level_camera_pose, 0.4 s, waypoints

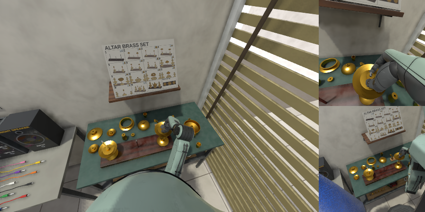R 31 674 430, -45 88 12, 25 0 97, 9, tips 19 35 148, 21 74 150, 9 54 76, -13 52 68. Base. Head -12 46. Camera 902, 0 72 69, 100 0 0
R508669357455588512525500597009t500500500i500500500m500500500r500500500 B500500500 E500500

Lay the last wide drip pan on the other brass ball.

R508686357455588512525500597000t503520494i504480493m500500501r500499500
